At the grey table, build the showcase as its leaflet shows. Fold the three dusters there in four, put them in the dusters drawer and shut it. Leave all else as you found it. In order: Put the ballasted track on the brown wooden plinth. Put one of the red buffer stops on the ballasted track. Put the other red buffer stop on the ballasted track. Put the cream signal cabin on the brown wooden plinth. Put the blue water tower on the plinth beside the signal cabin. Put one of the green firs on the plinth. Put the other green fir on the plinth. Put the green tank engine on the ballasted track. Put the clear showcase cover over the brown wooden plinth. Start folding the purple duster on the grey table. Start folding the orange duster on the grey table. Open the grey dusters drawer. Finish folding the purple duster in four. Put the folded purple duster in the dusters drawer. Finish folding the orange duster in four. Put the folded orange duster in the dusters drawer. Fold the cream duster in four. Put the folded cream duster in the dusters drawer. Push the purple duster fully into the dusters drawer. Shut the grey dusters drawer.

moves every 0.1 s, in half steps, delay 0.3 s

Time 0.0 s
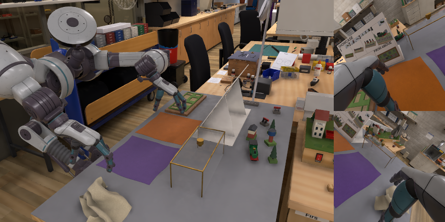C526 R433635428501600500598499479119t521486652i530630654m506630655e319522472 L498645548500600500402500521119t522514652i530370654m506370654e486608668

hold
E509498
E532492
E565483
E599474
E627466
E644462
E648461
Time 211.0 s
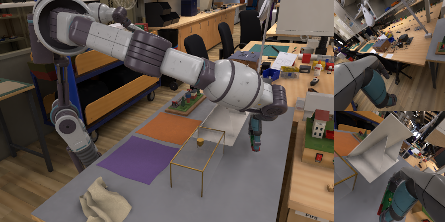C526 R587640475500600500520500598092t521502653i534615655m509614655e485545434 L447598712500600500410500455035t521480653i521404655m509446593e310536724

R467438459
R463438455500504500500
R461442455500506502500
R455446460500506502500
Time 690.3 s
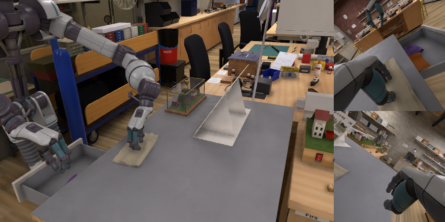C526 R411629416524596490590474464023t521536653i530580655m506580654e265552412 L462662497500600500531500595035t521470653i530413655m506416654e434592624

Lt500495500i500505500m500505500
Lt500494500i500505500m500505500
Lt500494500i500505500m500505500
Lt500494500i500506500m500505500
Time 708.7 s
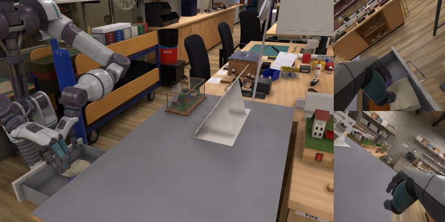C526 R411629416524596490590474464023t521536653i530580655m506580654e265552412 L385665488508598516544482588049t522477653i530407655m505407654e426602609

R478500506499500498500
R460502510
R443504516498500496500
R430504520499500494500
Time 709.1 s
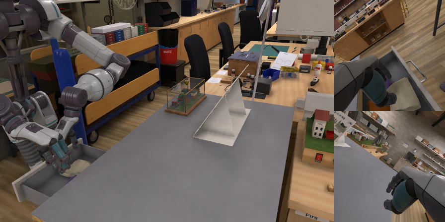C526 R410629417524596490590473464023t521536653i530580655m506580654e263552412 L385665488508598516544482588050t522477653i530407655m505407654e426602609

R424504521498502492500
R422502522498502492500
R421504525497500495500
R420504523497500495500 L500500500
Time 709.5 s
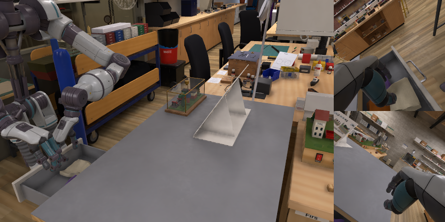C526 R396630420529595488588469464023t521536653i530580655m506580654e251547414 L385665488508598516544482588050t522477653i530407655m505407654e426602609

R422506522499500494500
R423510524499502494500
R424516527497502493500
R426520531496502491500
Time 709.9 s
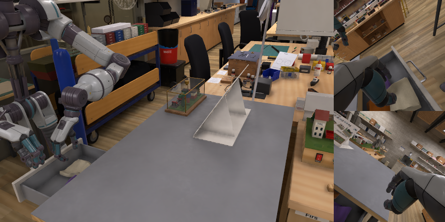C526 R382630424533594486587465465023t521536653i530580655m506580654e238539418 L385665488507598516544482588050t522477653i530407655m505407654e426602609

R427522533496502491500
R429524536496502491500
R429526536495502489500e471488514
R430526535497502488500e477494513
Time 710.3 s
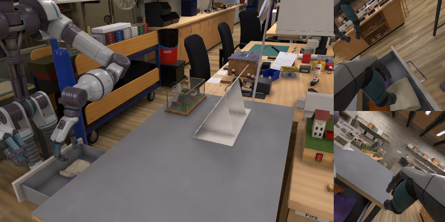C526 R365634431539591483583458464023t521536653i530580655m506580654e230532421 L385665488507598516544482588050t522477653i530407655m505407654e426602609

R436522533497502490500e486492509
R445520529497502493500e493492503
R457516521497502495500
R473512513498500496500
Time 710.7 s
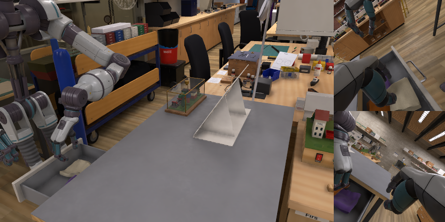C526 R351638438546587480579450464023t521536653i530580655m506580654e226530424 L385665488508598516544482588050t522477653i530407655m505407654e426602609

hold
hold
hold
hold
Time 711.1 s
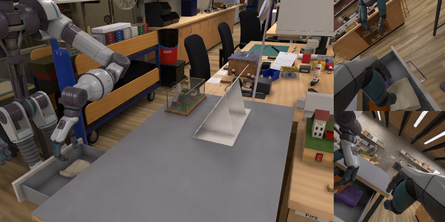C526 R345641441548585478577447465023t521536653i530580655m506580654e225529424 L385665488508598516544482588050t522477653i530407655m505407654e426602609

L501500493498500501500t500499500i500501500m500501500
L504502485t500498500i500502500
L506502475496500502500t500497500
L507504468495500503500t500493499i500504499m500502499
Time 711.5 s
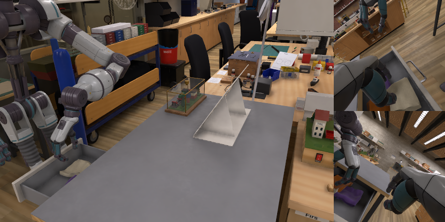C526 R345641441548585478577447465023t521536653i530580655m506580654e225529424 L385665487507598516544483588049t522477653i530407655m505407654e426602609

L509504463493500503500t500498500i500503500m500503500
L508504461492500502500t500498500i500502500m500501500
L510504460492502502500t500493499i500505499m500502500
L508506461495500503500t500499500i500502500m500502500
